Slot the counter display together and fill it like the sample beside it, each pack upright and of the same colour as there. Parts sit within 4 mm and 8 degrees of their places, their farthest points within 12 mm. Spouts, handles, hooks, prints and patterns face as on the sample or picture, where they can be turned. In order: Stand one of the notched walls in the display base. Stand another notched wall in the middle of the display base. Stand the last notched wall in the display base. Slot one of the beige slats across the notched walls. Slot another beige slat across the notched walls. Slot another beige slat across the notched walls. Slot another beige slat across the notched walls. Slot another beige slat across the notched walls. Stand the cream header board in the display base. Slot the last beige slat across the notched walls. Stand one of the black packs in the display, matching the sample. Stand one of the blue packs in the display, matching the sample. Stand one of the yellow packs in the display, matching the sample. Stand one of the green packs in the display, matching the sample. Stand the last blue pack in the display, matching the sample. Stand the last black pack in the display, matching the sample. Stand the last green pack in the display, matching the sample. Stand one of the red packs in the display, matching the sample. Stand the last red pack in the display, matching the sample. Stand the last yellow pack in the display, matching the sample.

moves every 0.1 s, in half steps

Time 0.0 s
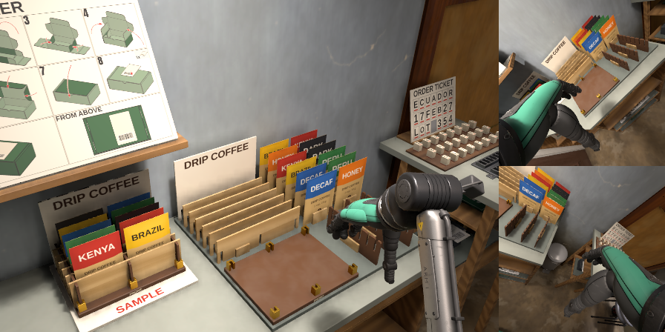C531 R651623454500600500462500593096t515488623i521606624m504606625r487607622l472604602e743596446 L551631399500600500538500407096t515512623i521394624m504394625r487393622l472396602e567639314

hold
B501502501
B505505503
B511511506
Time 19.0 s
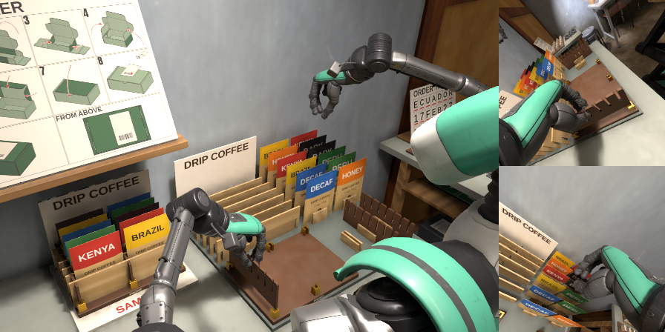C531 R544617508491599511442486580009t515535624i524559626m506559626r490540566l479540559e643601483 L503668432512599504421512441000t515461624i523447626m507446625r490457556l480462554e474624335

L498506499
L500508500
L500508500
hold
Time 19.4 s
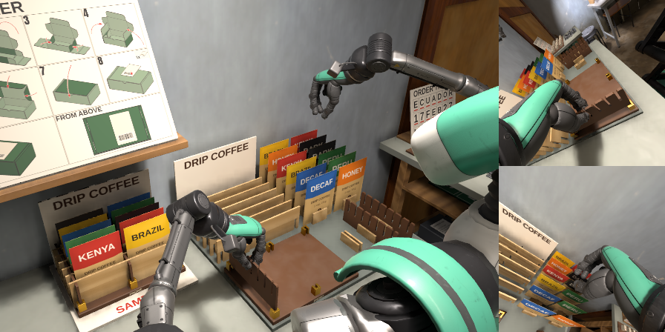C531 R544617508491599511442486580009t515535624i524559626m506559626r490540566l479540559e643601483 L503670432512599505421512441000t515461624i523447626m507446625r490457556l480462554e474625335

hold
hold
L501510498
L501520498502500501500
L502526497
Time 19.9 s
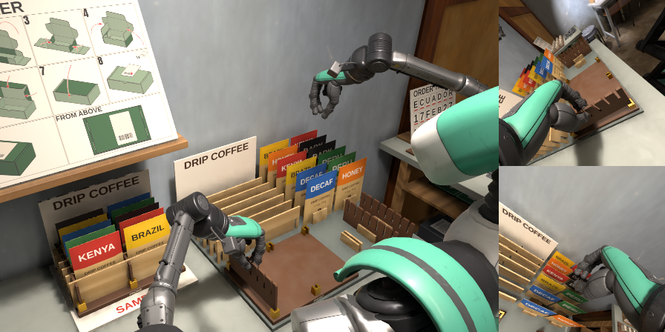C531 R544617508491599511442486580009t515535624i524559626m506559626r490540566l479540559e643601483 L503671433511599505421512440000t515461624i523447626m507446625r490457556l480462554e474625335

L504528495
L504524495
L502520497
L501510498
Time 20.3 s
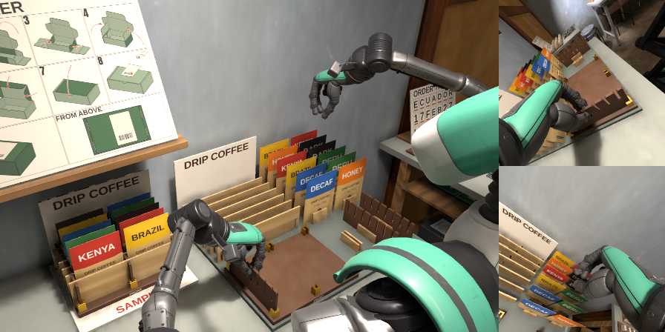C531 R544617508491599511442486580009t515535624i524559626m506559626r490540566l479540559e643601483 L503674432511599506420512441000t515461624i523447626m507446625r490457556l480462554e475626334

L501506498
hold
hold
hold
Lt503482493i498510496m499508496l500500501
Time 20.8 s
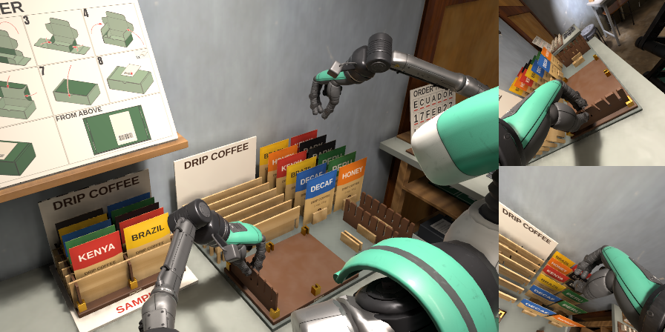C531 R544617508491599511442486580009t515535624i524559626m506559626r490540566l479540559e643601483 L503674432511599506420512441000t515461624i523447626m507446625r490457556l479462554e475626334

Lt501494498i499503499m500503499
Lt500501500i500499500m500499500l501500500
Lt500501500i500499500m500499500l501500500
Lt500502500i500498500m500498500
Lt500502500i500498500m500498500
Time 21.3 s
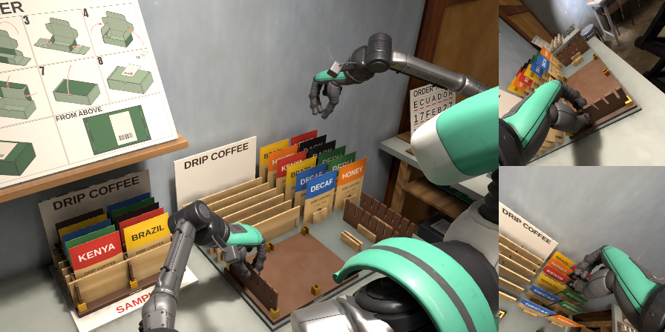C531 R544617508491599511442486580009t515535624i524559626m506559626r490540566l479540559e643601483 L503675432511599505420512441004t515463624i523445626m507444625r490457556l479462554e475626334

L500500500t500503500i500497500m500497500
hold
Lt500501500i500497500r500501502l500500502
Lr500502506
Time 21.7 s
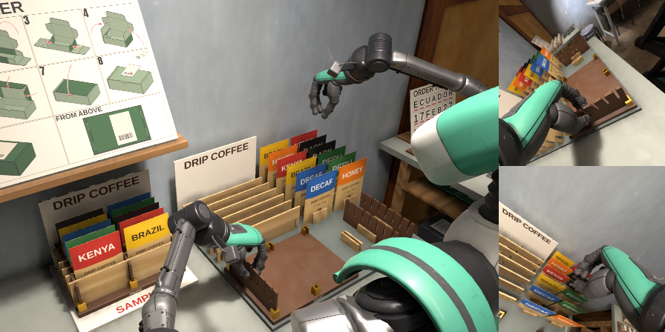C531 R544617508491599511442486580009t515535624i524559626m506559626r490540566l479540559e643601483 L503675432511599505420512441009t514466624i523441626m507441625r490458557l479462555e475626334

L500496500r500501505l500499504
L500478500m500499500r500501503
L500456500r500502504l500500502
L506440502i500500499l500500502
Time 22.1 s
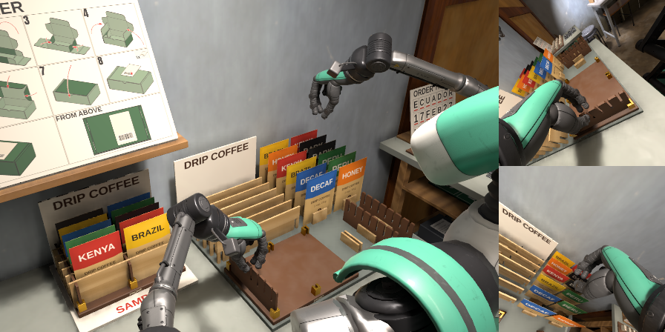C531 R544617508491599511442486580009t515535624i524559626m506559626r490540566l479540559e643601483 L503669432511599505420512441010t514466624i523441626m507441625r490460563l479462558e475625334

L516434509r500501503e496480509
L535438523r500500502
L555452537l500499501
L572478550501502498500r500499501
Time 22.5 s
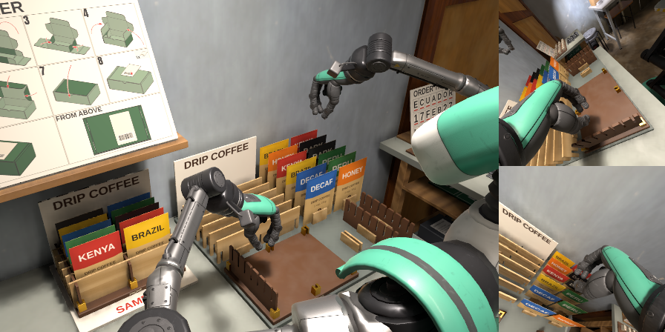C531 R544617508491599511442486580009t515535624i524559626m506559626r490540566l479540559e643601483 L511658438511599505420512441010t515466624i523441625m507440625r490460565l478461560e474623339

L582498557r500499501
L587510561502500501500e502508576
L589514562e505506578
L590516560e511508580
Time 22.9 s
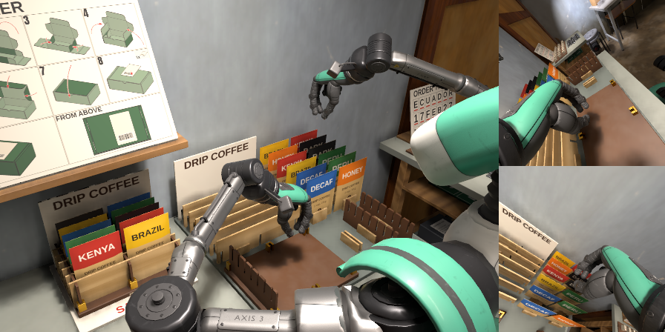C531 R544617508491599511442486580009t515535624i524559626m506559626r490540566l479540559e643601483 L529660450511599506420512441010t514466624i523441625m507440625r490460566l478461560e474624355

L588516559503500500500e519510583
L587514561e523508584
L587516561e529508586
L589516562e535506585
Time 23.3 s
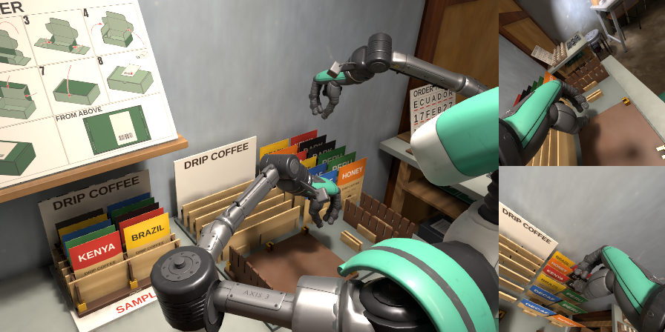C531 R544617508491599511442486580009t515535624i524559626m506559626r490540566l479540559e643601483 L547663462511599506420513442010t514466624i523441625m507440625r490460566l478461560e479626372

L589516562e542504582
L587514561503500500500e547504581
L587516561e552504578
L585516559
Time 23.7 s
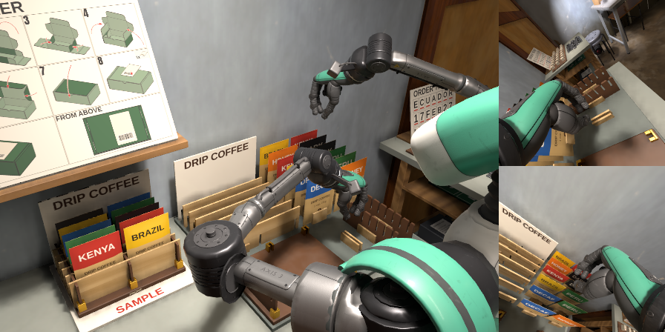C531 R544617508491599511442486580009t515535624i524559626m506559626r490540566l479540559e643601483 L565667475511599507420513442010t514466624i523441625m507440625r490460566l478461560e488627389

L580514556502500501500
L564512544
L544508532
L523504516503500500500
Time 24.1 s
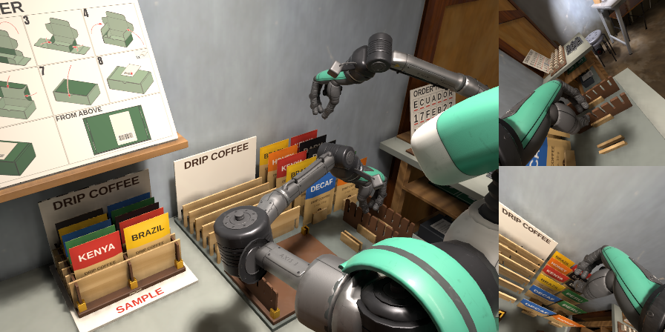C531 R544617508491599511442486580009t515535624i524559626m506559626r490540566l479540559e643601483 L577668482511599507419513442010t514466624i523441625m507440625r490460566l478461560e499628400

hold
hold
hold
L497516500
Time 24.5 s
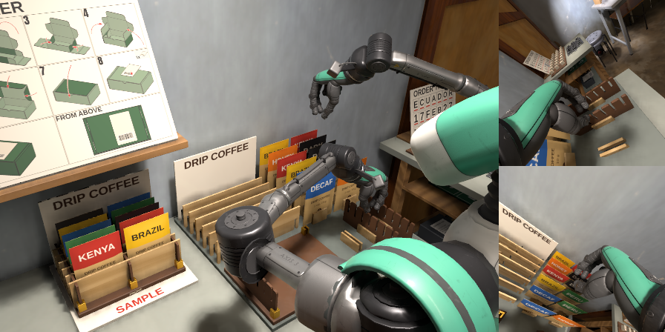C531 R544617508491599511442486580009t515535624i524559626m506559626r490540566l479540559e643601483 L578669483511599508419514442010t514466624i523441625m507440625r490460566l478461560e500628401

L497532500
L498540499
L500532500502500501500
L500520500
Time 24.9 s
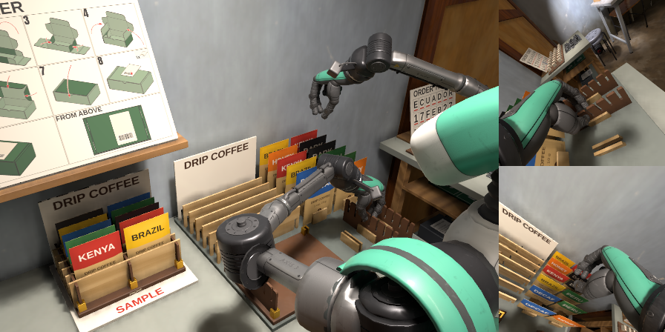C531 R544617508491599511442486580009t515535624i524559626m506559626r490540566l479540559e643601483 L577676483511599508419513442010t514466624i523441625m507440625r490460566l478461560e500631400

hold
hold
hold
Lt501496500i500504500m500505500
hold
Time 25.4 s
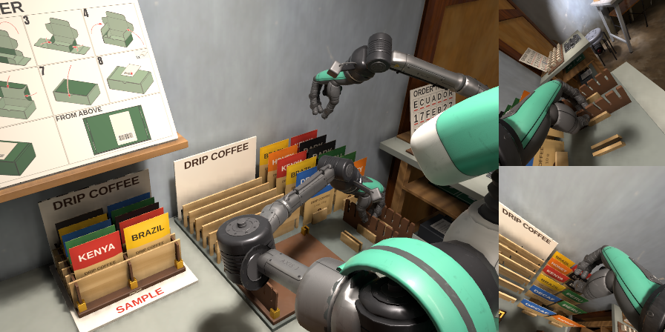C531 R544617508491599511442486580009t515535624i524559626m506559626r490540566l479540559e643601483 L577676483511599508419514443009t515465624i523441625m507441625r490460566l478461560e500632400

Lm500505500
Lt500497500i500504500m500505500
Lt500501500i500504500m499500500
Li500505500
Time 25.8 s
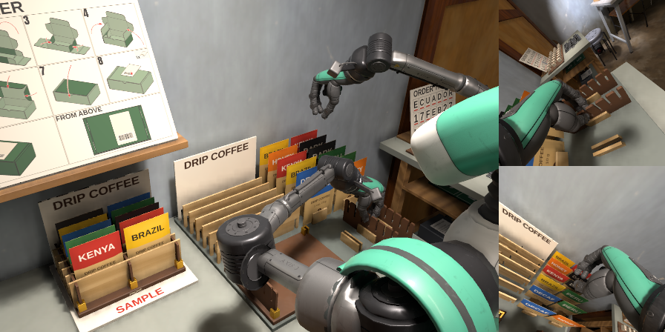C531 R544617508491599511442486580009t515535624i524559626m506559626r490540566l479540559e643601483 L577676483511599509419514443003t515464625i524446626m506445626r490460566l478461560e500632400

Lt500494498i500502499m499504498l501500499
Lt502483494i499505497m500509496r500500498l501500497
Lt503474490i497509495m499513494r500500497
Lt503475489i497510495
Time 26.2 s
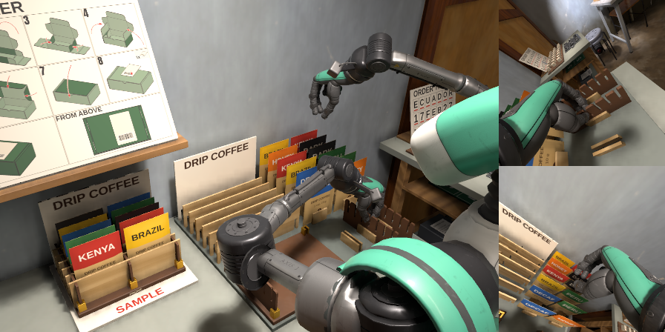C531 R544617508491599511442486580009t515535624i524559626m506559626r490540566l479540559e643601483 L577676483511599508419513443000t515461624i524446625m506446625r490460564l479461558e500632400

Lr500500497l501500497
Lt503477490i498511495m500513493r500500497
hold
Lr500500497l500500498
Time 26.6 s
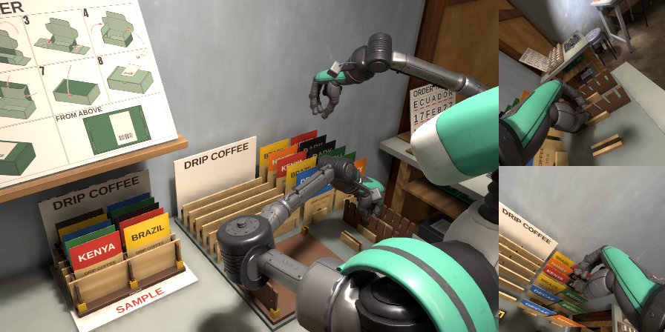C531 R544617508491599511442486580009t515535624i524559626m506559626r490540566l479540559e643601483 L577676483511599508419513443000t515461624i523446625m506446625r490460561l479461555e500632400

L500488500e497488500
L501468498r500499497l500500498e496478502
L500450497e493472503
L495440496
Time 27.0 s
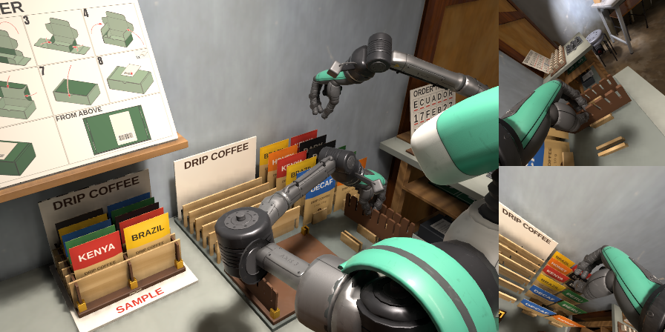C531 R544617508491599511442486580009t515535624i524559626m506559626r490540566l479540559e643601483 L577670483511599509419514443000t515461624i523446625m506446625r490459558l479461553e499628401

L478444486r499499498l500499499
L452456468
L428478450
L413494439e438502425
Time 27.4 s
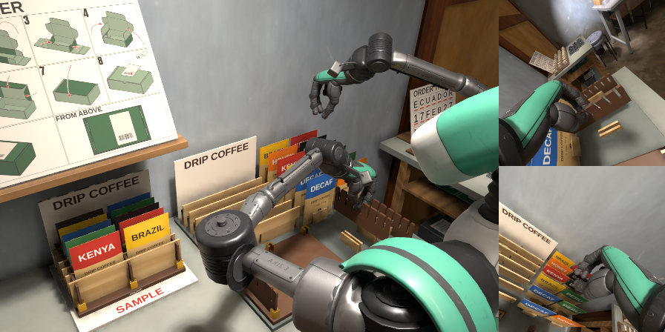C531 R544617508491599511442486580009t515535624i524559626m506559626r490540566l479540559e643601483 L567662476510599509419514442000t515461624i523446625m506446625r490459556l478460552e492626394

L405506433r500498499l500499499e439504417
L403508432e444506410
L405510433e453508409
L404510435e460506409
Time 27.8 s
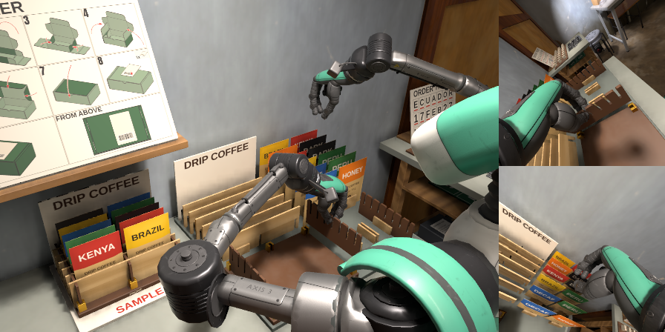C531 R544617508491599511442486580009t515535624i524559626m506559626r490540566l479540559e643601483 L547664463511599509420514442000t515461624i523446625m506446625r490457556l478459551e481627376

L404512435e467504409
L407510435e474502410
L420508444e483498421
L437506457
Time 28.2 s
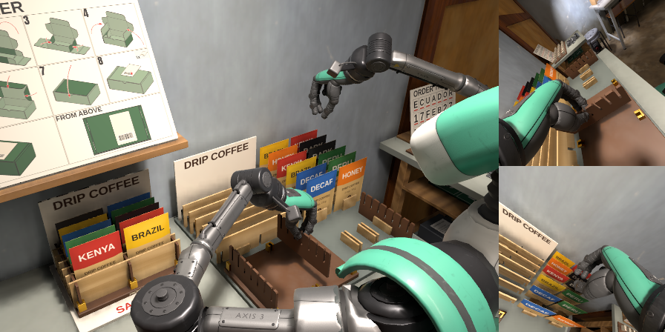C531 R543617508491599511442486580009t515535624i524559626m506559626r490540566l479540559e643601483 L531665452511599509420514442000t515461624i523446625m506446625r490457556l478459551e475627358

L461506472
L482502487
hold
hold
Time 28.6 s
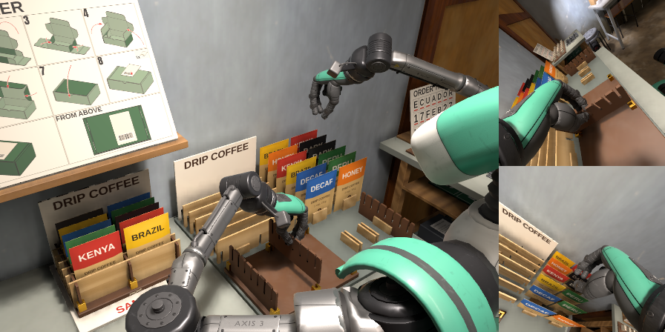C531 R544617508491599511442486580009t515535624i524559626m506559626r490540566l479540559e643601483 L526666448511599508419514442000t515461624i523446625m506446625r490457556l478459551e474627353

hold
Li498510496m499514493l501502502
hold
hold
Lm496514492l502501502
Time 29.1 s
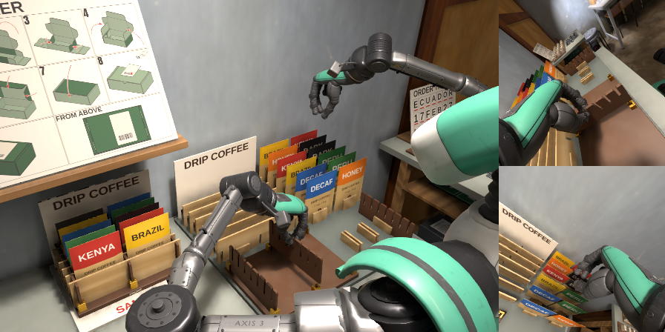C531 R544617508491599511442486580009t515535624i524559626m506559626r490540566l479540559e643601483 L526666448510599508419513442000t517461624i523446625m509447625r490457556l479460552e474627353

Lm496512493l502501502
hold
hold
hold
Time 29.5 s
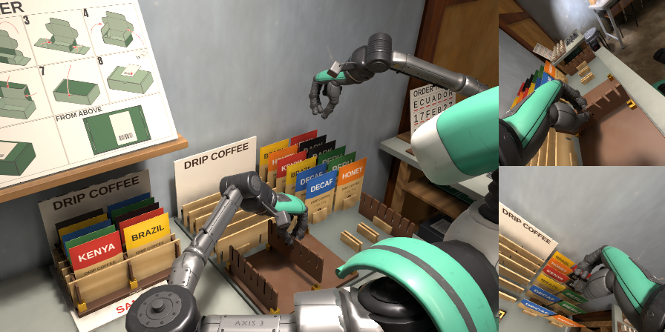C531 R544617508491599511442486580009t515535624i524559626m506559626r490540566l479540559e643601483 L526666448510599508419513442000t516461624i523446625m507447625r490457556l480462554e474627353

hold
L500506503498508503500
L502512504498514506500
L502510504498510506500
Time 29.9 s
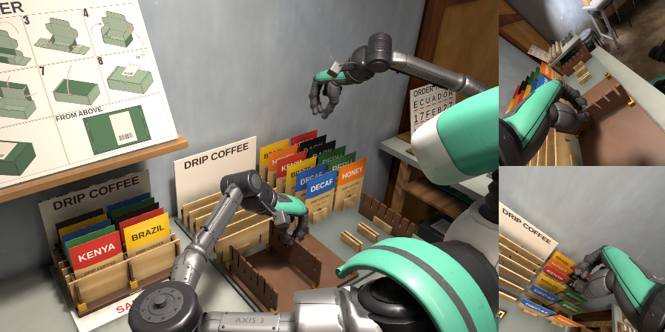C531 R544617508491599511442486580009t515535624i524559626m506559626r490540566l479540559e643601483 L526667449509599507416511446000t516461624i523446625m507447625r490457556l480462554e475627355

hold
L500502500
L500506500
L500508500
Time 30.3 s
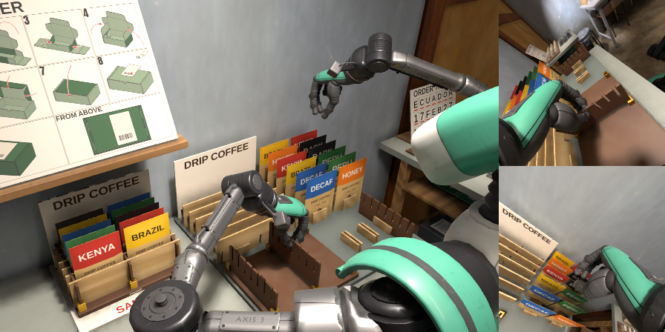C531 R544617508491599511442486580009t515535624i524559626m506559626r490540566l479540559e643601483 L526669449508600506416510447000t516461624i523446625m507447625r490457556l480462554e475628356

L500508500
hold
hold
hold
L501510498
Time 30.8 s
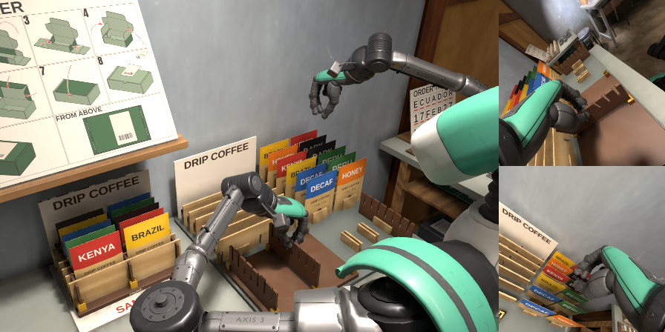C531 R544617508491599511442486580009t515535624i524559626m506559626r490540566l479540559e643601483 L525670449508600506416510447000t516461624i523446625m507447625r490457556l480462554e475628356

L501520498502500501500
L502526497
L504526495502500501500
L502524497
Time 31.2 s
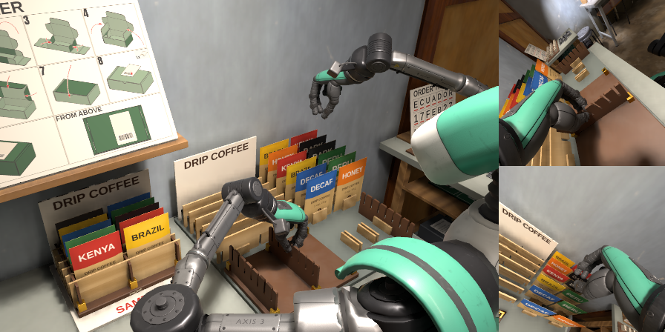C531 R544617508491599511442486580009t515535624i524559626m506559626r490540566l479540559e643601483 L525672449507599507416510447000t516461624i523446625m507447625r490457556l480462554e475629355

L502520497
L498510499
L498506499
hold
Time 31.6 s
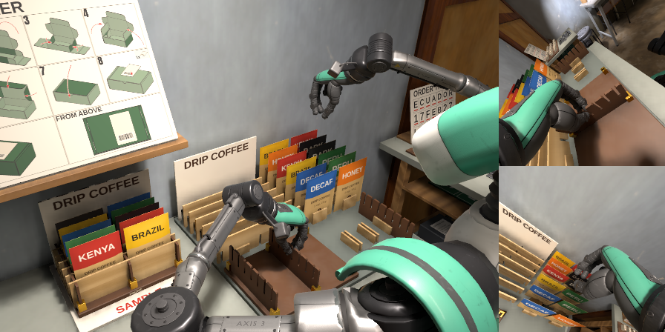C531 R544617508491599511442486580009t515535624i524559626m506559626r490540566l479540559e643601483 L526674449507599508416510447000t516461624i523446625m507447625r490457556l480462554e475630355

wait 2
Lt501482493i499508497m499509495l500501500
Lt500494498i500503499m500503498l500500501
Lt500501500i500499500m500499500l500499500
Lt500501500i499499500l500499500
Lt500502500i499498500m500498500
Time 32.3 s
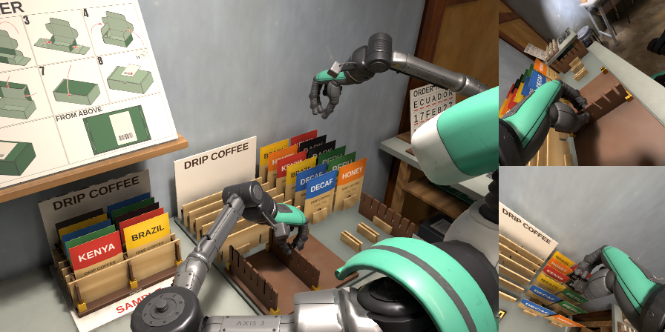C531 R544617508491599511442486580009t515535624i524559626m506559626r490540566l479540559e643601483 L526674449507599508416510447002t516463624i524444625m507445625r490457556l479461554e475630355

Lt500502500i500498500m500498500
Lt500502500i500498500m500498500
hold
L500496500i500499500m499497500r500502504l501500502
L500478500t499501500i500499500r500501503l500500503
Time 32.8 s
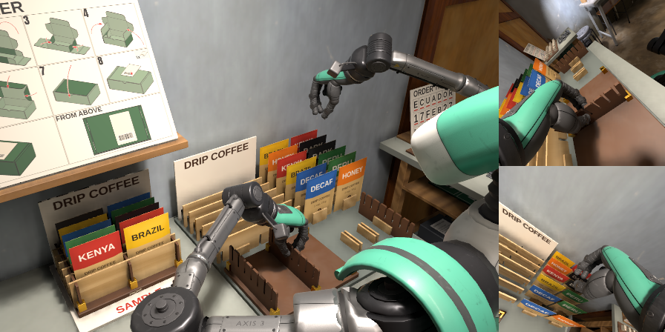C531 R544617508491599511442486580009t515535624i524559626m506559626r490540566l479540559e643601483 L526675449507599508416510447007t516465624i523442625m507443625r490457556l479461554e475630355

L502458501r500502507
L506440505i500499500r500501504e496474509
L516434509r500500504l501500502
L534438522r500500502
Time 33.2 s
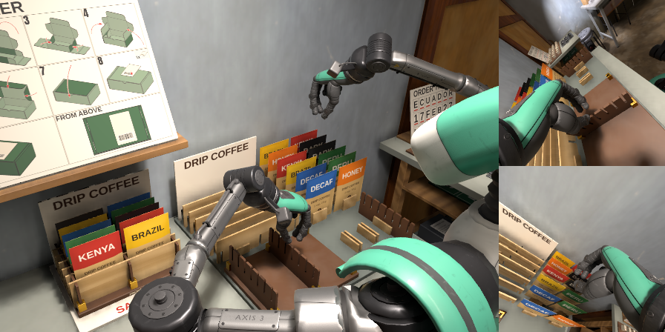C531 R544617508491599511442486580009t515535624i524559626m506559626r490540566l479540559e643601483 L526666449507599508416510447009t515465624i523441625m507441625r490459562l478461557e474626357

L551454535r500500502
L569478548500498497500r500500502l500500501
L580500553r500500502e522498575
L587512558r500501501l500500501e528500577
